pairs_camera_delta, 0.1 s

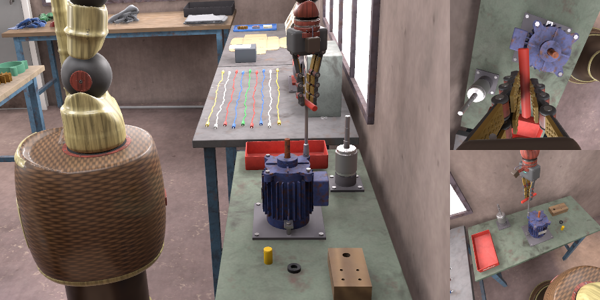R 211 -136 1474, 5 92 39, -96 14 -22, 13. Base. Camera 796, -5 -92 -39

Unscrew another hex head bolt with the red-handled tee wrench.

position x=+0 y=+0 z=+1 rotation rx=-1.5 ry=-25.8 rz=-10.8 grip=-13 | base forward=+0 left=+0 turn_left=+0.0
